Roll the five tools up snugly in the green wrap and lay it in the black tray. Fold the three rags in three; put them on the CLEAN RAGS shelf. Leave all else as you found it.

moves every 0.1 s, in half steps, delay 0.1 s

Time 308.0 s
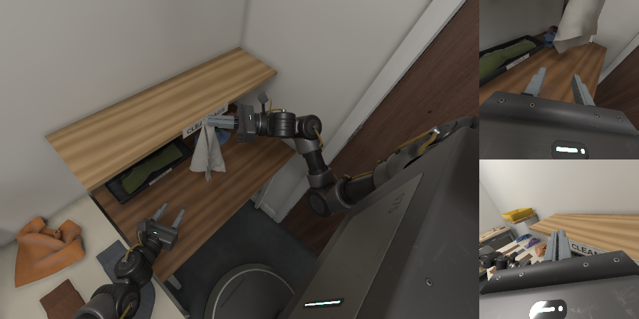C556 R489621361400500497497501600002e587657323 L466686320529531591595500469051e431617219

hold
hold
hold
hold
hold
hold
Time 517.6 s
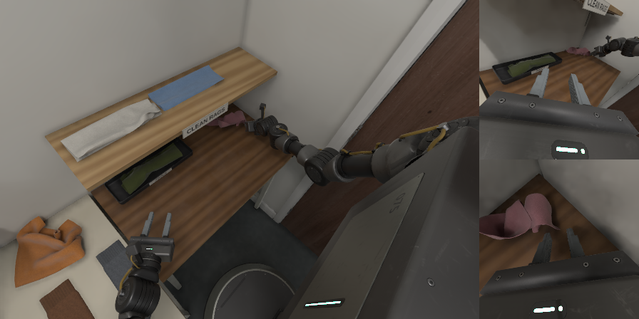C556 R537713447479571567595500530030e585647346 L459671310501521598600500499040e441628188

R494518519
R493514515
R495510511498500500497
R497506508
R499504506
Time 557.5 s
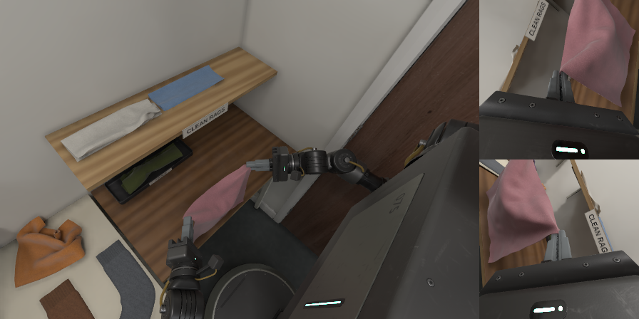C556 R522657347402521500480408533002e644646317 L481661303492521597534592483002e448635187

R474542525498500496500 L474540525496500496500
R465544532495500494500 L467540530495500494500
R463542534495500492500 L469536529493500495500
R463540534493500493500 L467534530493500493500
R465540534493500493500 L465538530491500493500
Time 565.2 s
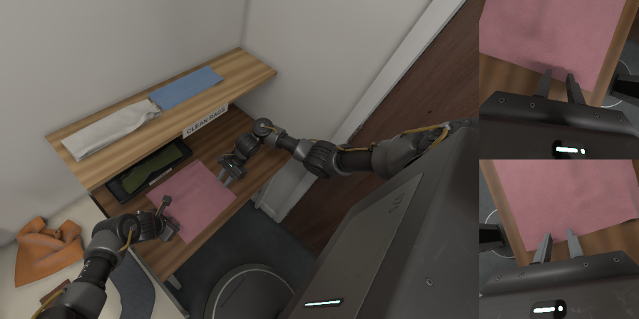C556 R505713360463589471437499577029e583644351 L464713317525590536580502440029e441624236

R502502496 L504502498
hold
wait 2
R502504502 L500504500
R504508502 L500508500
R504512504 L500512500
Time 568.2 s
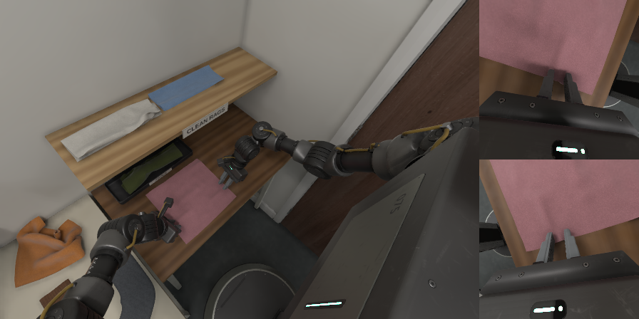C556 R506717360465589471437500578021e583644351 L465717317526590536580500440021e443625238

hold
R500506500 L500504498
R500506500500500498497 L500504498500500502497
hold
L498506500
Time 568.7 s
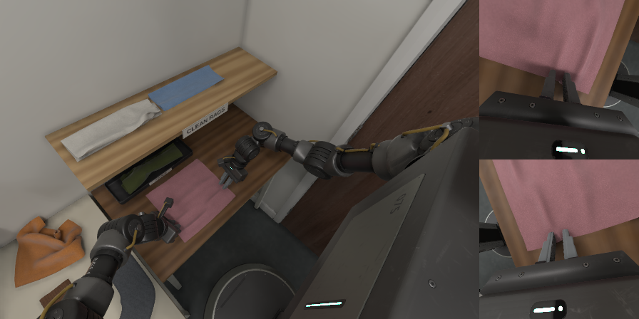C556 R506717360465589471437500578015e583644351 L465717316526590536580501440016e443625238

R502504500
R502504500500500500492 L500506500498500500492
R502506500500500500492 L500506500498500500492
R500506500500500500495 L498504500500500500495
L498504498500500500500
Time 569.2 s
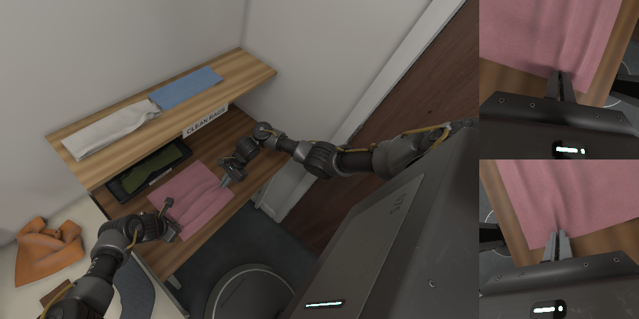C556 R506717360464589472437500578002e583645351 L465717317526590536580500440002e443625238

L498506498
R502504500
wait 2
R500506500
hold
L498504500
hold
R500504500 L498506500
hold
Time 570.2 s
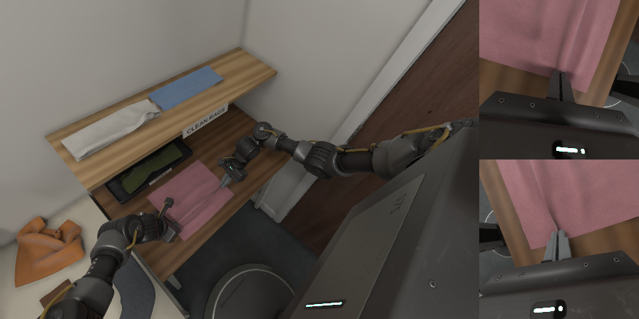C556 R506717360464589472437500578002e583645351 L465717317526590536580500440002e443625238

hold
R500490500504500504500 L498490500503500506500
R498472502509500509500 L498472500509500511500
R496446502516498516500 L496446502516500516500
R496428502518498520500 L498428500520500520500
R498420504521500524500 L498418502523500524500
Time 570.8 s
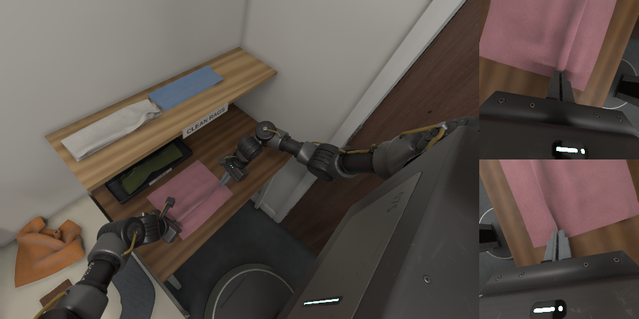C556 R505710361458588478437489577002e591647349 L464710317519589542580511441002e438623230

R496420504523500526500 L496418502523500526500
R495420507523500526500 L494418505521500524500
R493420507523500526500e542510482 L494418505521500524500e476480466
R491418509523500526500e536508482 L493418507523502524500e479480470
R491418507523500524500e531506485 L493418507523502524500e483482472
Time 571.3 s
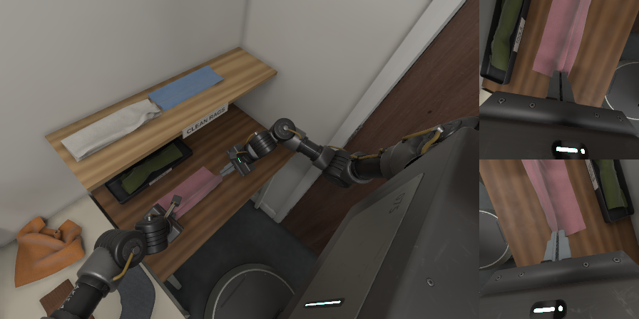C556 R504690362440580495442462572002e603649345 L463689318500581558574539445002e432619221

R489416509523500524500e525502489 L489418507523500524500e485486473
R487416511521500524500e521502490 L487416509523500524500e488486477
R485416514521498524500e515502492 L485418512523500524500
R483416514521500524500 L485416514523500524500
R483418514521500524500 L483418514520500522500
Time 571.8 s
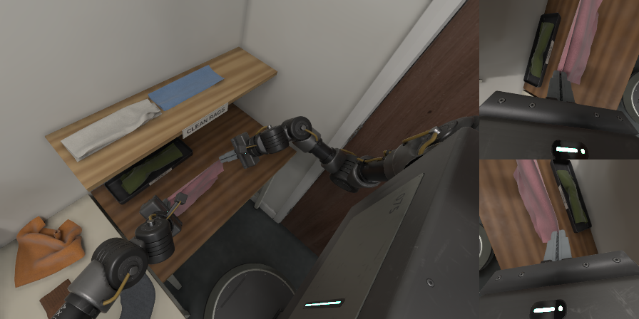C556 R501671364427567507451440563002e607650343 L460670320487569572565560454002e429615216

R483418512521500524500 L485418514522502522500
R483416512520500522500 L483416514522502522500
R485414512520500522500 L485416512520500522500e497498488
R485416512518500520500 L485416512520500520500e497498494
R485416512516500520500 L487416511520500518500e500498496
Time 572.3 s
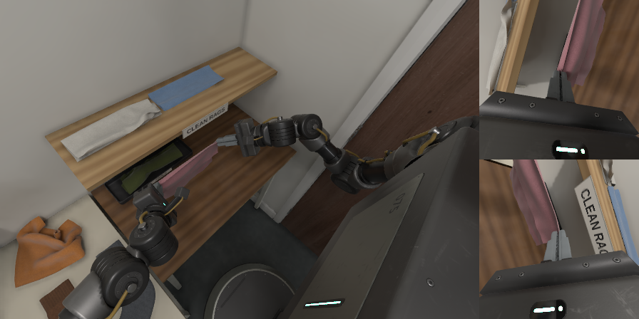C556 R497650367415550517464422551002e608650342 L457650323477551583551579466002e428614212

R487416509516500518500 L487416511518502518500e498496498
R489418507514500517500 L487418509516502516500
R489418507514500515500 L489418509514500515500
R489418509514500515500 L489416509514500515500
R489416509514500515500 L489416511514500515500
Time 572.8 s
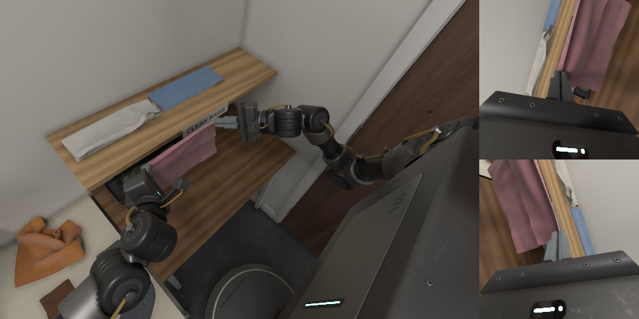C556 R494629369409534523477411540002e604648346 L454629325471535589539589477002e427612212

R491418509512500515500e473484529 L489416511513502513500
R491418509511500513500e472478537 L491418511513502511500
R491418511509500511500e472468545 L493416511511500511500
R493418513509500509500e476456559 L493418511509500509500
R495420513507500507500e478450563 L495420513507500509500
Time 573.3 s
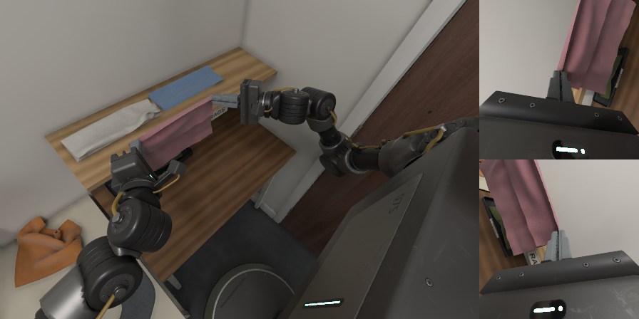C556 R491606372406520526488405530002e596641359 L451606328469521592528595488002e423604216

R497430512507500505500e482450560 L497430512507500507500e474424521
R497438510505500506500 L499440512e476422521
R499454508 L499456508502500504500e481434514
R498470504502498502500 L498470504e489456509
R500484502 L498486500e494476503
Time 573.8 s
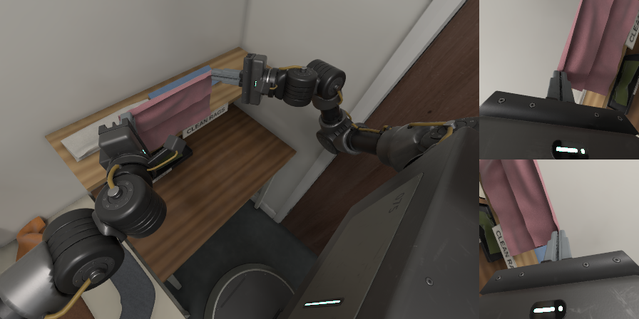C556 R491591375405515527492404526002e593630370 L451591331468516593523597492002e418588221

Le498490500
L500500500
hold
hold
hold
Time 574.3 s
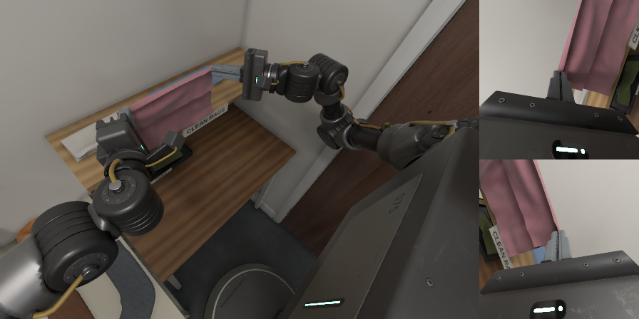C556 R491590375405515526492404525002e593629371 L450589331468516593523597492002e418586221

hold
hold
hold
hold
R496502502500502502500 L496502502
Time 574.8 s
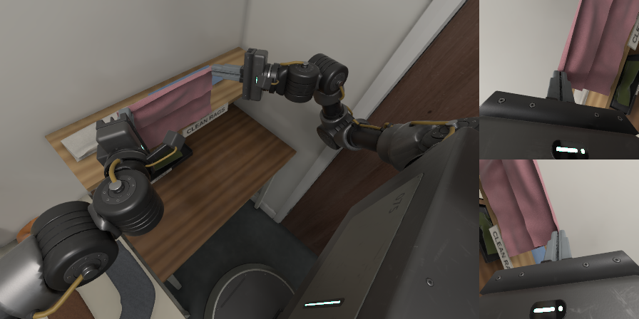C556 R491590375405515526492404525002e593629371 L450589331468516593523597492002e418586221

R493506507 L491506507
R487512511 L485512514
R483516514500502500500 L484516516
R483522514 L483522514500500498500
R487526511498502498500 L485526512
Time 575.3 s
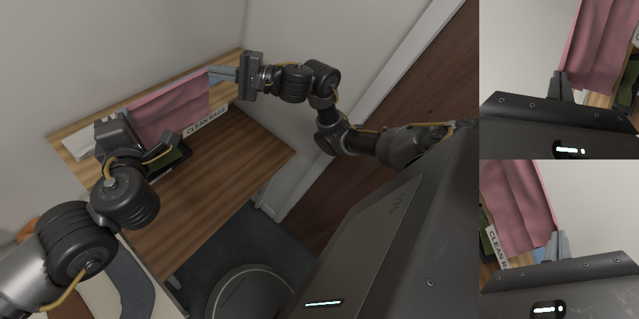C556 R487593378405514527493404526002e591634366 L447593334468516593524597491002e419590221

R487526513496500496500 L485526512498500496500e500500500
R486522516496500496500 L485524514495500494500e496488502
R482520518496500496500 L482520518495500494500e497482508
R480520520495500494500 L480520520493500495500e497486508
R478516520495500494500 L478516520493500495500e497482510
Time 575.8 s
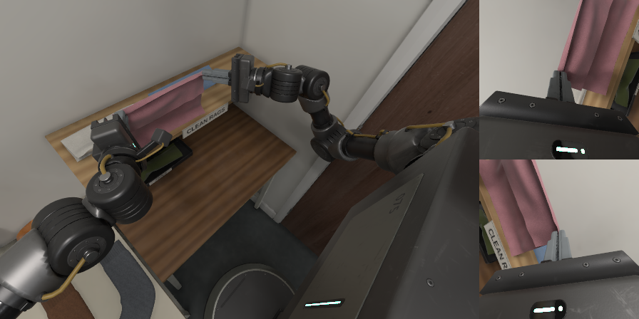C556 R483599382405519527490405529002e588636364 L443599338468520593527595488002e419589222

R478514520495500494500 L478514518493500495500
R478512518495500494500 L478514518495498494500
R478512518495500494500 L478512518495498494500
R478512520495500494500 L478514520493498495500
R480514520495500494500 L478514520493500495500
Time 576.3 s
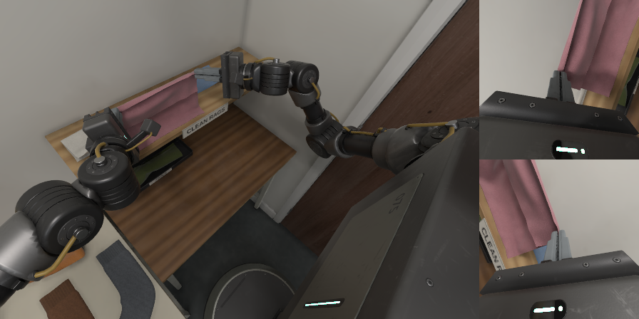C556 R477602387406524526485407533002e584633365 L437602343469526591532593484002e419586225

R480516520493502493500 L480516518493500495500
R482520518493502493500 L482518518493500493500
R482522516493500493500 L482522516493498493500
R483524514493500493500 L481526514493498493500
R484526516493500493500 L483526514493500493500
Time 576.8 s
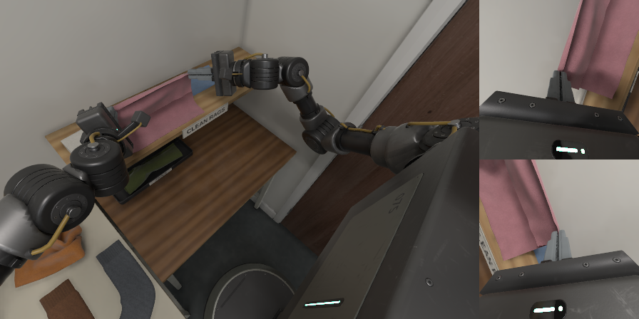C556 R473607392408531524480410539002e580631367 L432608348470533589538590479002e419586228

R485528514493500493500 L485526514491500493500
R487524511493500493500 L487522511493500493500
R489518509493500493500 L489518509493500493500
R493514509495500494500 L491514507
R494510505498500496500 L494510505498500496500
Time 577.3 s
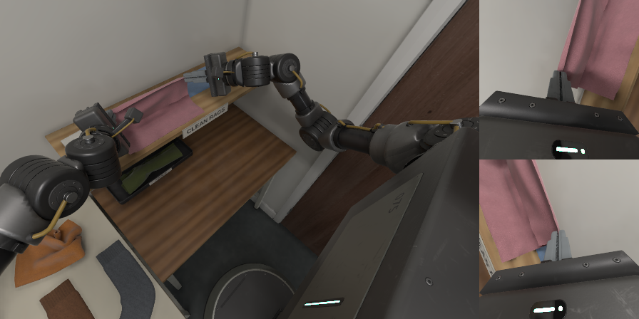C556 R470613394410537522475413543002e578629368 L429613351472540587543587474002e420586230

R498504502 L498506502
hold
hold
hold
hold
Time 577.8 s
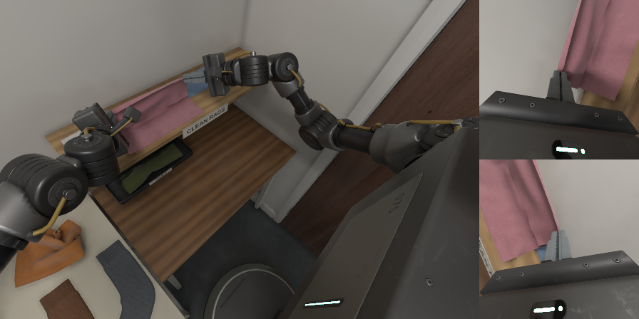C556 R469614395410539522474414544002e577629368 L429614351472541587543586474002e420586231

hold
hold
hold
hold
R500508500498500498500 L500508500498500498500e500494504
R500516500496500496500 L500518498496500496500
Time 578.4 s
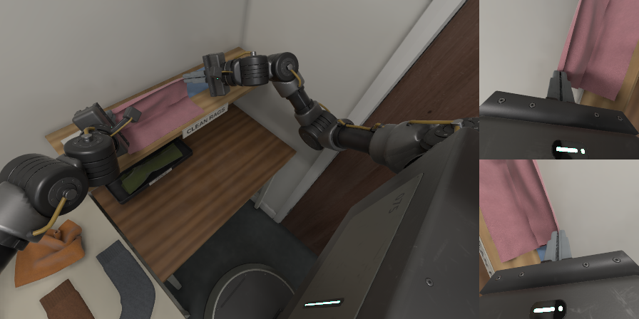C556 R469614395411539522474414544002e577629368 L429614351472541587544586473002e420586231

R504528496495500494500 L504526496496500496500
R509534491495502494500 L509532491495500494500
R515534486495502494500 L517532486493498495500
R520530482495502494500e511516489 L520530482494498497500
R522528480497502492500e511514489 L522528480494498497500
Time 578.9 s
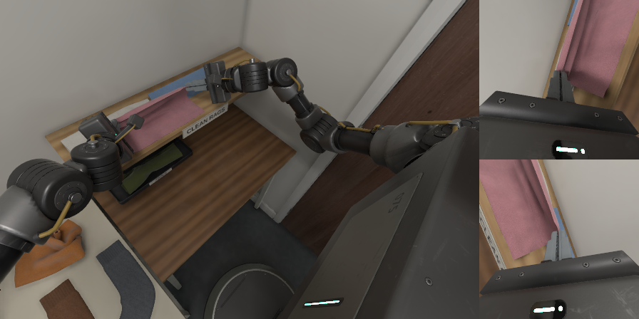C556 R471621393412543521471417548002e579631367 L431621349473546585547583470002e421588231

R524526477495500492500 L522528478495498494500
R522526480495500494500 L524526477495500494500
R522526480495500494500 L522528478493500495500
R524526477495500494500 L524524479493500495500
R524522477495500492500 L524522479493498495500
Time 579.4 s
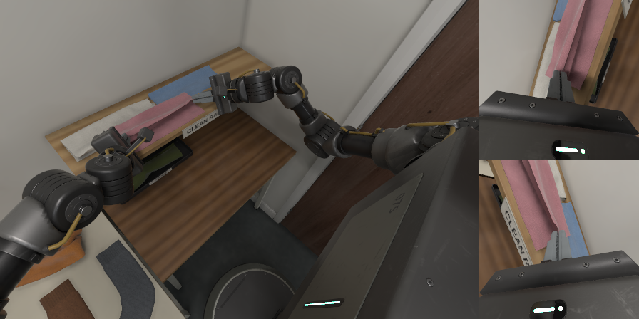C556 R477628387415549520466421551002e584634364 L437628343475551582551579466002e421591229

R522520480495502492500 L522520480494498497500
R518518484 L518518482496498496500
R513514487498500496500 L513514487496498496500e500500502
R509508491498500496500 L509510491e498494502
hold
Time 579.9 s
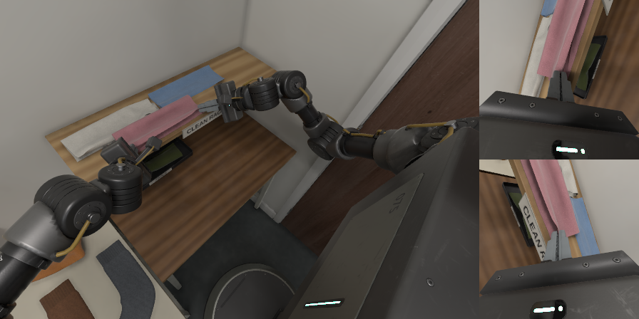C556 R481632383417553519464423553002e586635364 L441632340475555580554576464002e421592229

hold
hold
R504500496 L504498496
R507500493 L507498493
R509498491 L509498491
R509498493e513498507 L509500491
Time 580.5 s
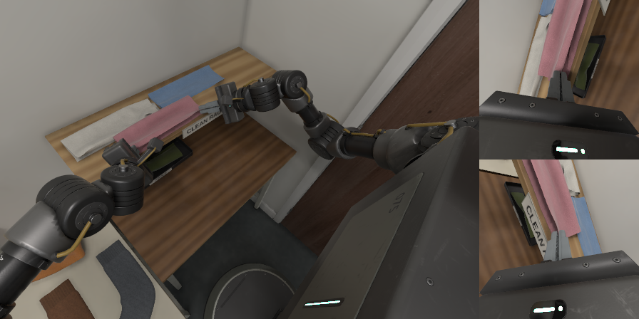C556 R482632383418554519463424554002e587635364 L442632339475555580554576464002e421592229

R506500495e511496507
R502500498e507498505
L500500500
hold
hold
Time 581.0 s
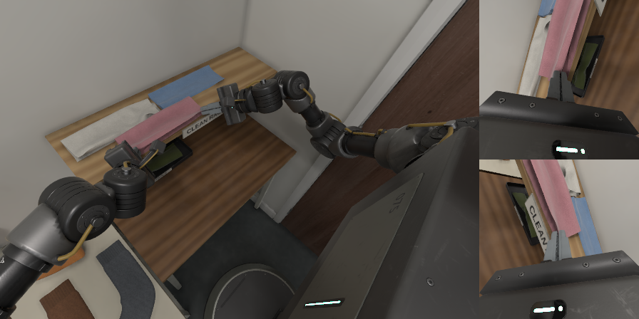C556 R483632382418554519463424554002e588634365 L443632338475555580554576464002e421592228

R502498500500500500510 L500498500500500500510
R502498500500500502507 L500496500500500500508
R500496500 L500496500
R500496500 L502494500500500500512
R500492500502500500505 L500494500502500502500
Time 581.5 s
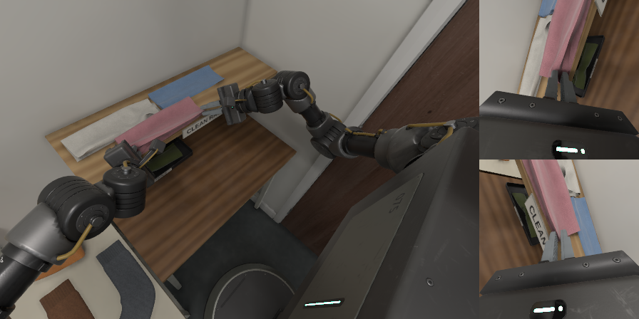C556 R484632382417553519464424554008e589635365 L443632338475555580554576464009e421591229

R500492498502500500511 L500492500502500502510
R502490498502500502500 L502492498
R504488498502500504504 L504486496502500502504
R509480493505500506500 L507480489505502506500
R517474486505500508504 L510472481507502507504
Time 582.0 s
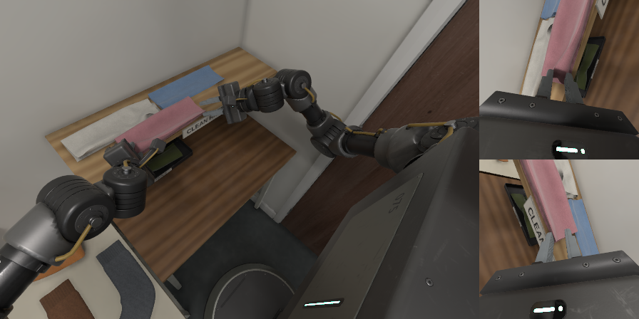C556 R484629381417551520465422552023e589634366 L443629337474553581552578465023e421591228

R522472476507498509500 L515472472509502507500
R523478471507496509500 L519478466509502507500
R521482472505496510500 L517484466509502505500
R518488476503498508503 L515488472507502505503
R512490483503498506500 L510492479506502503500
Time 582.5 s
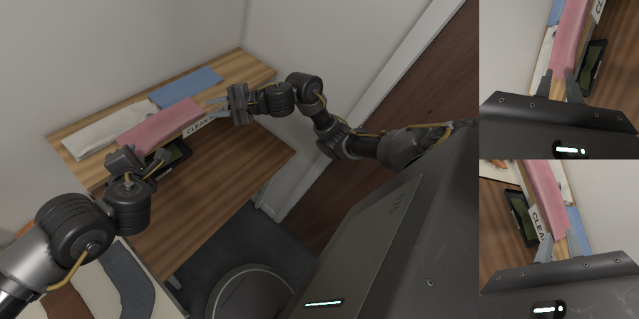C556 R489624376413545521469418548027e594636364 L447624331473547584548582469027e420592222

R509494489502498504500 L509494487
L503498494502502502500
L502498498
hold
hold
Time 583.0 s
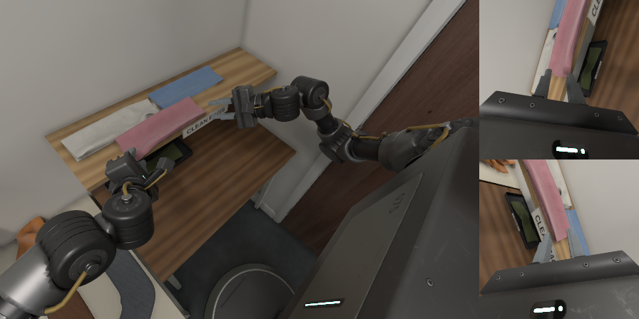C556 R491623373411542521471416546030e597637363 L448623327473544586545584471030e420594217

hold
R505504493500500500508 L503504494500500500508
R511510489500498502524 L507510487502502500523
R516516482 L512516477502504498500
R520522476498496502520 L515522470502504498521e506530459
R523526473498494502500 L519526466502504498500e509536455
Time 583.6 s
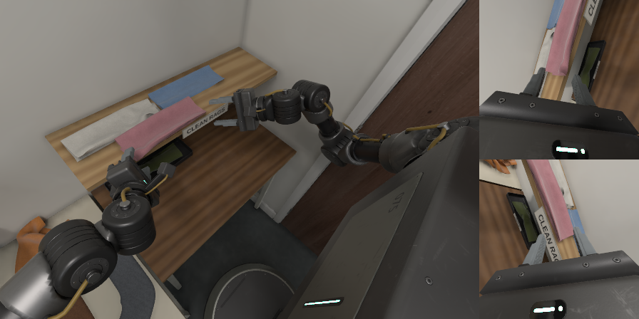C556 R493625371411541520472416546060e601640359 L450625324475543587546584471059e421598212

R526534475496494502517 L519534468504506498518e517544452
R526542475496494502500 L519540468504506496500e523550449
R526548475496494500515 L519546468502506496515
R524552475496494500500 L519552468502506496500
R524554477496496500509 L517554472502504496509
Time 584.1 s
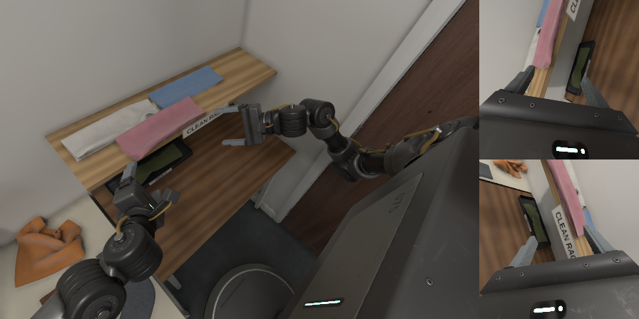C556 R498634365410540514470417547097e609646349 L454634317480543588547583470097e424607202

R520550480496496500500 L513550474500504496500
R518542484496496500504 L514540478500504496504
R513532489e515510466 L511532485
R509522493498498498500e508508477 L507522491500502498500
R504510496e503504490
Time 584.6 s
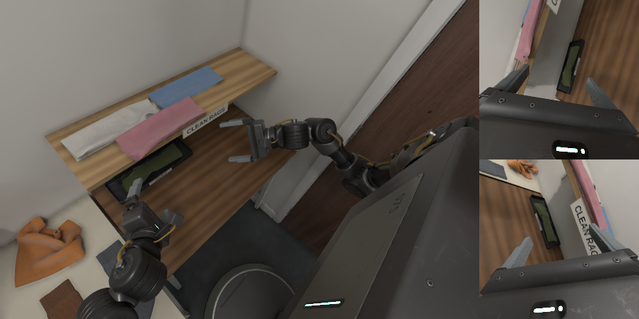C556 R503646360409540510469418548110e617651336 L458645311485543589548582469110e430616193

Re502500498 L502504498500500498500
hold
L500500500
hold
hold
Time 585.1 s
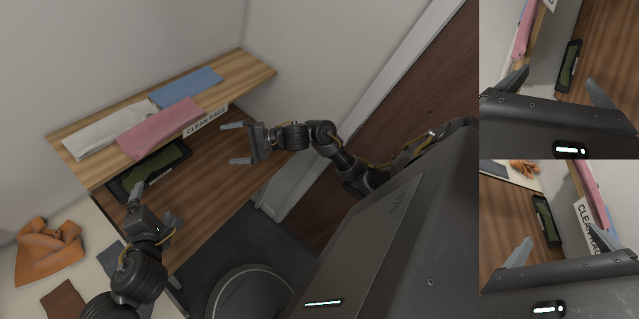C556 R504646360409541509468419549110e617651336 L458646310485543589549581468110e430616193

hold
hold
hold
hold
hold
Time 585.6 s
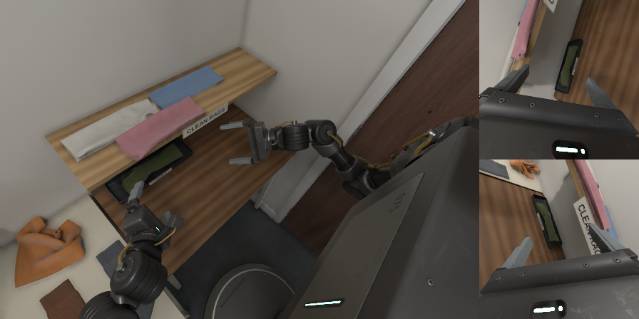C556 R504646360409541509468419549110e617651336 L458646310485543589549581468110e430616193

done
